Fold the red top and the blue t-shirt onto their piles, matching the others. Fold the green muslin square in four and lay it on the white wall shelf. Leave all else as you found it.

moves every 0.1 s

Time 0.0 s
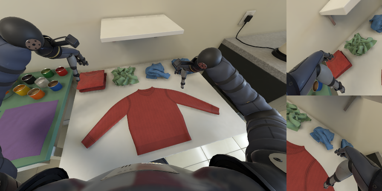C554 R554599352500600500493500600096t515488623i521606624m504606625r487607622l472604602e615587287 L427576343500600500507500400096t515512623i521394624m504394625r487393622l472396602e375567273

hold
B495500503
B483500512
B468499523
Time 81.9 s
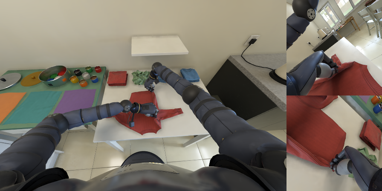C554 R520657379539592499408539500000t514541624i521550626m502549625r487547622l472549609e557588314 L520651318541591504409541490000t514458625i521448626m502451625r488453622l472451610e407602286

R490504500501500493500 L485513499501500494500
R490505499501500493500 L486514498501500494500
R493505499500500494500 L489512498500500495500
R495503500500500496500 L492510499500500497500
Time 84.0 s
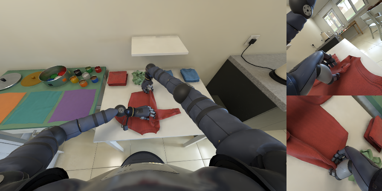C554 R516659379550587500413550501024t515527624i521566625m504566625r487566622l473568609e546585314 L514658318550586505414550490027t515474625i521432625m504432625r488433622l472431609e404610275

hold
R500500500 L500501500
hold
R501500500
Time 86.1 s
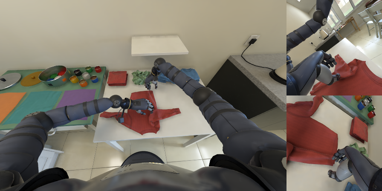C554 R521644375535594493410535525037t515521624i521573625m504573625r487574622l473576609e570589312 L507642321539592504409540490031t515476624i521430625m504430625r488430622l472428609e397594284

R525494484502516505500 L482490515500500506500
R527494482502516505500 L480490517499500506500
R529494481502516506500 L478491519499500506500
R531496480502516506500 L477492520499500506500
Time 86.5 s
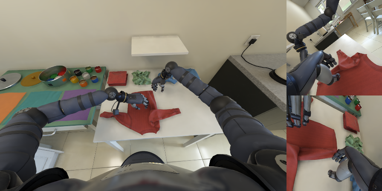C554 R532642367524596489416527548037t515521624i521573625m504573625r487574622l473576609e589594303 L498638328531595503406531489031t515476624i521430625m504430625r488430622l472428609e394589285

R530497480502516505500 L478493519499500506500
R529497480502516505500 L479494519500499506500e496486505
R526498481502517505500 L480496518500499506500
R524499482501516505500 L481498517499500506500
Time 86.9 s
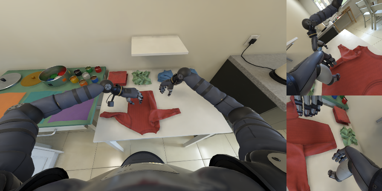C554 R544641359514598488429518568037t515521624i521573625m504573625r487574622l473576609e605595291 L489636337523597503403523488031t515476624i521430625m504430625r488430622l472428609e392583287

R520501483502515504500 L483499515499500505500
R518502484503514502500 L484500515499500505500
R517504484503514501500 L484500515500499505500
R517505484503513501500 L484500514500499505500
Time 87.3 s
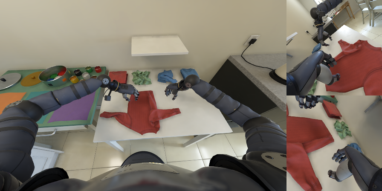C554 R552642352508599490444513582037t515521624i521573625m504573625r487574622l473576609e615595280 L481636343516599502402516487031t515476624i521430625m504430625r488430622l472428609e392581289

R516507484503513502500 L484500513500500505500
R516509484503514502500 L485500514499500504500
R515511484503514501500 L485501514499499504500
R514512485503513501500 L485502513500499505500
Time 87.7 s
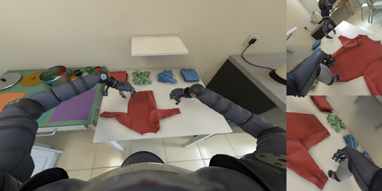C554 R558646345504600494462507592037t515521624i521573625m504573625r487574622l473576609e621594269 L474636349509600501401509487031t515476624i521430625m504430625r488430622l472428609e393579290

R514513485503513501500 L485502513500500505500
R514513484503513501500 L486503513499500504500
R511514484503513502500 L487503513499500504500e504493506
R510513486503512502500 L488503512500500504500e504494506
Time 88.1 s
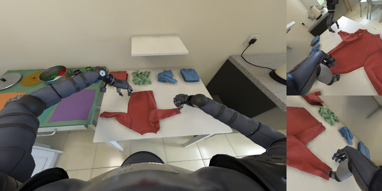C554 R563652339501600498480502598037t515521624i521573625m504573625r487574622l473576609e625594260 L468638354503600500401503487031t515476624i521430625m504430625r488430622l472428609e395578292

R508511490502509501500e504499488 L491502509500500503500
R505508493502506500500 L494502506500499502500
L497501503
R500501499500501500500 L499501500500500501500
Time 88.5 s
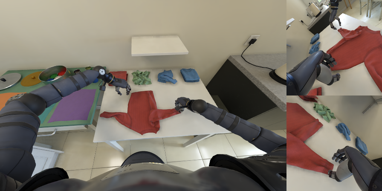C554 R565655336500600500488500599037t515521624i521573625m504573625r487574622l473576609e626594256 L466638357501600500401501486031t515476624i521430625m504430625r488430622l472428609e396577293

hold
L500500500
R501501500
R500506499
R499511497
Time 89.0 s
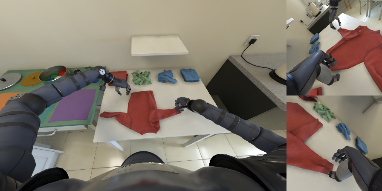C554 R565656336500600500488500599037t515521624i521573625m504573625r487574622l473576609e626595256 L466639357500600500401500486031t515476624i521430625m504430625r488430622l472428609e396577294

R498514497
R498513497
R498513497
R499513497
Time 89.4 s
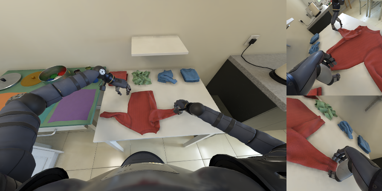C554 R565661335500600500488500599037t515521624i521573625m504573625r487574622l473576609e624597255 L466639357500600500401500486031t515476624i521430625m504430625r488430622l472428609e396577294

R499508499
hold
hold
Rt500505501i500496501m500496501r500494500l500496500
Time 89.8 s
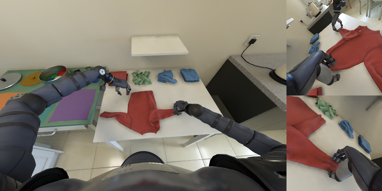C554 R564663335500600500488500599037t515521624i521573625m504573625r487574622l473576609e624598255 L466639357500600500401500486031t515476624i521430625m504430625r488430622l472428609e396577294

hold
R500502499t500505500i500496500r500494500l500496500
Rt500506500i500493500m500495500r500494500l500496500
Rt500506500i500493500m500495500r500494500l500495500
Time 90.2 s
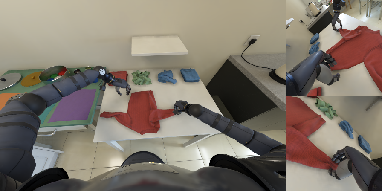C554 R564663335500600501488499599025t515527625i521567626m504567625r487566622l472570609e624598255 L466639357500600500401500486031t515476624i521430625m504430625r488430622l472428609e396577294

Rm500495500r500494500l500495500
Rt500505499i500493499m500495500r500494500l500495500
Rt500505499i500493499m500495500r500494500l500494500
Rt500505500r500494500l500494500
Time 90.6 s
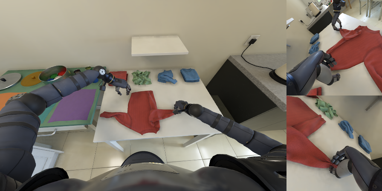C554 R564663335500600501488499599011t515534624i521559625m504561625r487558622l472563610e624598255 L466639357500600500401500486031t515476624i521430625m504430625r488430622l472428609e396577294

Ri500496500m500496500r500494500l500494500
Rt500503500i500496500m500496500r500494500l500494500
Rt500505500m500496501r500494500l500494500
Rt500506500i500495500m500496501r500494499l500494500
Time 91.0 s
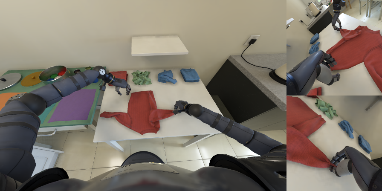C554 R564663335500600501488499599006t515536625i521556625m504557625r487552622l472557610e624598255 L466638357500600500401500486031t515476624i521430625m504430625r488430622l472428609e396577294

Ri500495500m500496501r500495499l501494500
Rt500508499i500494500m500495500l501494500
Rt500505499i500492499m500494500
Rt500507498i500495499m500498499
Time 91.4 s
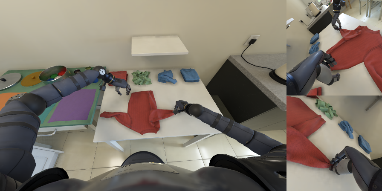C554 R564663335500600501488499599003t515535626i521553626m504553626r487547621l473550610e624598255 L466639357500600500401500486031t515476624i521430625m504430625r488430622l472428609e396577294

Rt501522492i499488495m501494497
Rt503537484i498482492m501491495
Rt505545477i497477489m501488494
hold
hold
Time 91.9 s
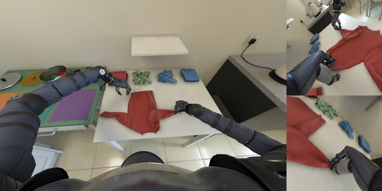C554 R564663335500600501488499599001t515537626i521554626m504553626r487547621l473549610e624598255 L466638357500600500401500486031t515476624i521430625m504430625r488430622l472428609e396577294

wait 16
R499498500499499500500
R497491500499498500500
R494482502500497500500
R492475503500496500500
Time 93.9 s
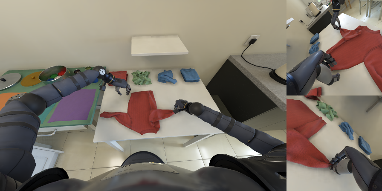C554 R563660335500600500486500599001t516538626i522554627m504554626r487547621l473549610e625597256 L466639356500600500401500486031t515476624i521430625m504430625r488430622l472428609e396577293

R491476504500495500500i497475488
R490480505500494500500
R490486507500492500500
R490491509500490500500
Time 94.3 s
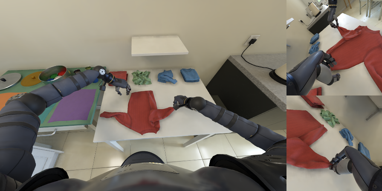C554 R559650337500600500476500597001t516538626i521554627m504554626r487547621l473549610e625595260 L466638357500600500401500486031t515476624i521430625m504430625r488430622l472428609e396577294

R490494511500488500500
R490494512500488501500
R491494514500488501500
R490495515500488500500
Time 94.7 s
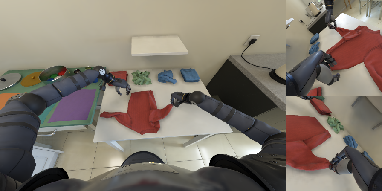C554 R555648343500600500460500591001t516538626i521554627m504553626r487547621l473549610e623594265 L466638357500600500401500486031t515476624i521430625m504430625r488430622l472428609e396577294

R490496516500488500500
R489497516500489500500
R489497516500489500500
R488498516500488500500
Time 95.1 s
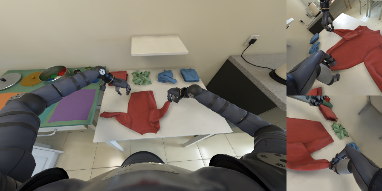C554 R550647349500600500444500583000t517538626i521555627m504553626r487547621l473549610e620595272 L466639357500600500401500486031t515476624i521430625m504430625r488430622l472428609e396577294

R489498515500488500500
R488499513500488500500
R487499512500489501500
R486500512501489500500
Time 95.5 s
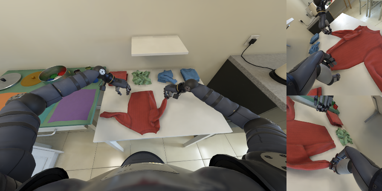C554 R545646355500600499431500572000t518539626i521555627m504552626r487547621l473549610e615596279 L466639357500600500401500486031t515476624i521430625m504430625r488430622l472428609e396577294

R484501512501488500500
R483501512500488500500
R483502512500489500500
R483502511500489500500
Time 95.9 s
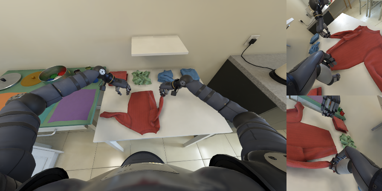C554 R538647361500600500419500559000t518539626i521555627m504552626r487547621l473549610e608597286 L466639356500600500401500486031t515476624i521430625m504430625r488430622l472428609e396577294

R482502510500488500500
R481502510500488500500
R481502509500488500500
R481502508500489500500
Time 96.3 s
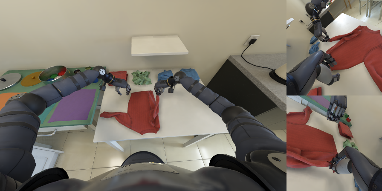C554 R530648365500600500410500544000t519539626i521555627m504551625r487547621l473549610e600598294 L466639357500600500401500486031t515476624i521430625m504430625r488430622l472428609e396577294

R481503506500489500500
R481504506501488500500
R481505505501488500500
R481506504500489500500
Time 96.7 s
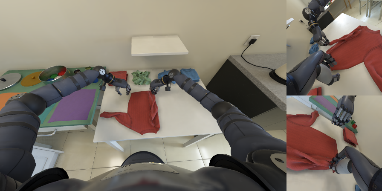C554 R523649367500600500404500529000t520539626i521556627m504551625r487547621l473549610e591598299 L466639357500600500401500486031t515476624i521430625m504430625r488430622l472428609e396577294

R480507503500489500500
R480507503500488500500
R481507503500489500500
R482508502500490500500
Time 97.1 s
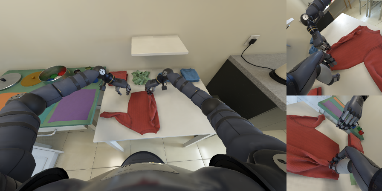C554 R513653369500600500401500511000t520540626i521556627m504551625r487547621l473549610e580598304 L466639357500600500401500486031t515476624i521430625m504430625r488430622l472428609e396577294

R486506501500492500500
R490504500500495500500
R495502500
R499500500501499500500
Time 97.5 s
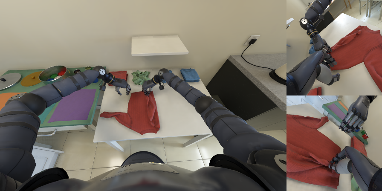C554 R509655369500600500400500502000t521540625i521556627m504550625r487547621l473549610e574598306 L466639356500600500401500486031t515476624i521430625m504430625r488430622l472428609e396577294

hold
R500500500500500500500
hold
hold
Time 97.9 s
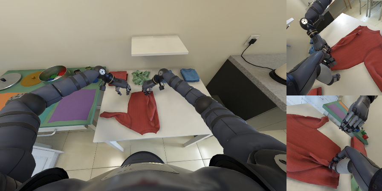C554 R509655369500600500400500502000t521540625i521556627m504550625r487547621l473549610e574598306 L466639357500600500401500486031t515476624i521430625m504430625r488430622l472428609e396577294

R502504502
R504509504
R504511504
R503510504
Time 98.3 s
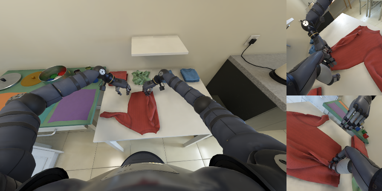C554 R510658371500600500400500502000t521540625i521556627m504550625r487547621l473549610e573598306 L466639357500600500401500486031t515476624i521430625m504430625r488430622l472428609e396577294

R502506503
hold
hold
hold
Rt500539478i498474488m500492495
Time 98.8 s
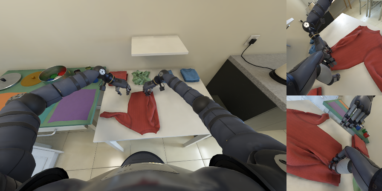C554 R510659372500600500400500502000t521540625i521556627m504550625r487547621l473549610e572598307 L466639357500600500401500486031t515476624i521430625m504430625r488430622l472428609e396577294

Rt498525488i499485494m500499498r500507501l499505500
Rt495501497i500501498m500511500r499514501l498513501
Rt494486499i500510499m501512500r500515500l499519500
Rt494484499i501514499m501515501r501516500
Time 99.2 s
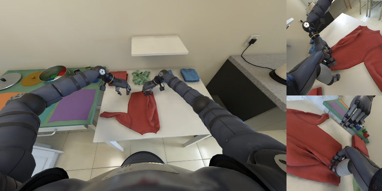C554 R510659371500600500400500502011t517535624i521561626m504560624r487561622l471564610e572598307 L466639357500600500401500486031t515476624i521430625m504430625r488430622l472428609e396577294

Rt496483500i501511498m500511501r501509500l501507499
Rt499494500i500504499m500506501l501504499
Ri500499499
Rt501502501i500498501m500499500
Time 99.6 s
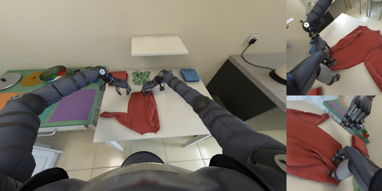C554 R510659371500600500400500502029t515525624i521569625m504568625r488568622l472570609e572598306 L466639357500600500401500486031t515476624i521430625m504430625r488430622l472428609e396577294

hold
Rt500501500
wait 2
R500497500t500495500i500505500m500505500r500506500l500505500 L500500501t500498500m500501500r500501500l501501500
R500493500t500492500i500508500m500508500r500508500l500508500 L501501502t500494499i500502500m500502499
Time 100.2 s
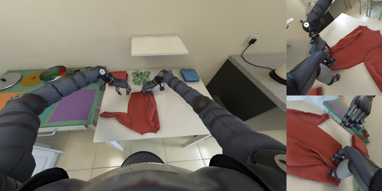C554 R510659371500600500400500502027t515526624i521568626m504567625r488568622l472570609e572598307 L466639357500600500401500486031t515476624i521430625m504430625r488430622l472428609e396577294

R500488500t500493500e507494502 L502501504t500499500i500501500m500501500
R500485499 L502502505
R501483498l500501500 L502503506
R500484497 L503503506
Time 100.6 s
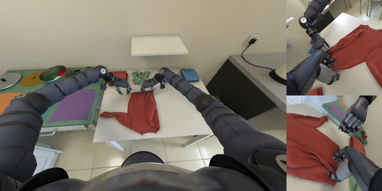C554 R510653371500600500400500502042t515519624i521575626m504575625r488575622l472578609e575596307 L466640359500600500401500486029t515474624i521431625m504431625r488430622l473429609e398577295

R499485497 L503503506t500501500
R499487496 L503503506
R499489494 L503504507
R498491492 L505504507
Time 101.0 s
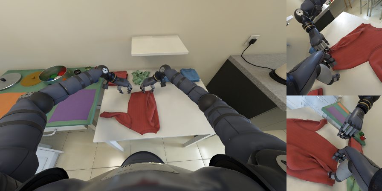C554 R510647369500600500400500502042t515518624i521575626m504575625r488575622l472578609e578595307 L468641362500600500401500486029t515475624i521431625m504431625r488430622l473429609e401578297

R496493486500499500500 L505504507
R494494480 L505504507
R491494475 L506504507
R489494471499499500500 L507504507
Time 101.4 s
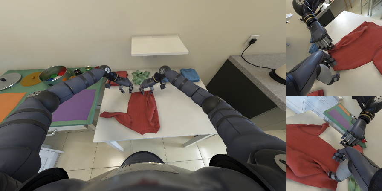C554 R507644361500600501400500501042t515518624i521575626m504575625r488576622l472578609e582597304 L470643365500600500401500486029t515475624i521431625m504431625r488430622l473429609e405580299

R487494467 L507505508
R487495464 L506506508
R485496464 L507506507
R484497465500499500500e507503494 L507505506
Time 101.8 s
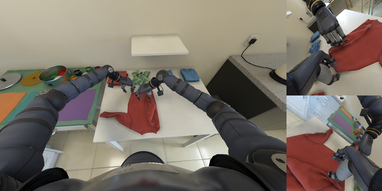C554 R502642349500600500400500500042t515518624i521575626m504575625r488576622l472578609e587599300 L473645368500600500401500486029t515475624i521431625m504431625r488431622l473429609e411581301

R483497466 L506505506
R484497469 L505506506
R484499473499499500500 L505506505
R484499477 L505506504
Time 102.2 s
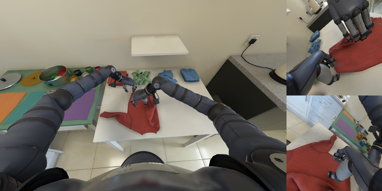C554 R494641333500600500400500499042t515518624i521575626m504575625r488576622l472578609e587601299 L476648371500600500401500486029t515475624i521431625m504431625r488430622l473429609e415582303

R484501480 L503506504
R484503482500499500500 L503506503
R483505484 L503506503
R483507485 L503506503
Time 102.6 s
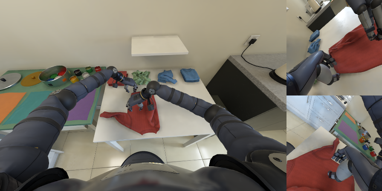C554 R487642326500600500400500498042t515518624i521575626m504575625r488576622l472578609e584604298 L477651372500600500401500486029t515475624i521431625m504431625r488430622l473429609e419583304

R482510485 L503506503
R482512486 L502506503
R481514487500499501500 L502506502
R481516489 L502506502
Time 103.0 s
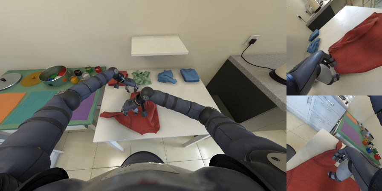C554 R481647320500600500400500498042t515518624i521575626m504575625r488576622l472578609e578608297 L478653373500600500401500486029t515475624i521431625m504431625r488430622l473429609e422585304

R481516490 L501506502
R482515492 L501506501
R486511494 L501504500
R491508497 L501503500
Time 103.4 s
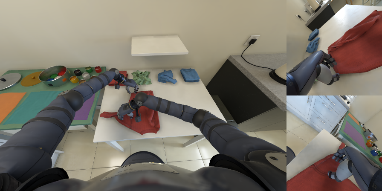C554 R472654316500600500400500497042t515518624i521575626m504575625r488576622l472578609e572611296 L479656374500600500401500486029t515475624i521431625m504431625r488430622l473429609e425586304

R496504498
hold
hold
R500500500
R500501500 L500500500
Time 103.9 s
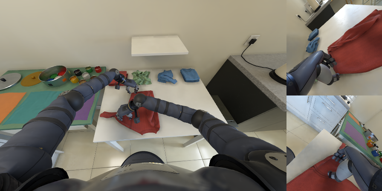C554 R471655316500600500400500497042t515518624i521575626m504575625r488576622l472578609e571611295 L479656374500600500401500486029t515475624i521431625m504431625r488430622l473429609e425586304

R500506500 L500505500
R500511499 L501509499
R500513499 L502512498
R500513499 L502511499
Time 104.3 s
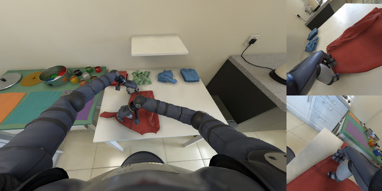C554 R471659315500600500400500497042t515518624i521575626m504575625r488576622l472578609e570613294 L479659374500600500401500486029t515475624i521431625m504431625r488430622l473429609e427587304

R500513499 L501512499
R500512499 L501511499
R500508499 L501507499
hold
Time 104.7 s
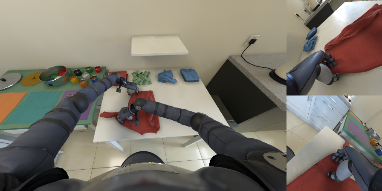C554 R471663315499600500400499497042t515518624i521575626m504575625r488576622l472578609e570614293 L479663374500600500401500486028t515475624i521431625m504433625r488431622l473429609e429589304

hold
Lm499498500
Rt501501500i500498499m500499500r500499500l500498500 Li500499501m499499501r500502500
R502502500t500505500i500494500m500495500r500494500l500494500 Lt500496501i500503501m500503501r500506500l500505500
R503502500i500495500 L501502500t500496500i500504500
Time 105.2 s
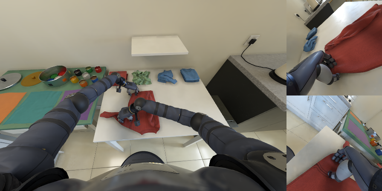C554 R471663315499600500400499497040t515519624i521573625m504574625r488574622l472576609e570614293 L480663374501600500401501486027t515475624i521432625m504433625r488433622l473430609e429589304

R504502501i500496500m500495500r500494500l500494500 L502503500t500495500i500505500m500504500r500506500l500505500
R504502501t501504500i500494500m500495500r500494500l500495500 L503503500t500494500i500506500m500505500r500506500l500505500
R504502501t500504500m500495500r500494500l500495500 L502503500m500504500r500506500l500505500
R504502501t500504500i500495500m500495500r500494500l500495500 L501503500t500495500i500505500m500504501r500506500l500505500
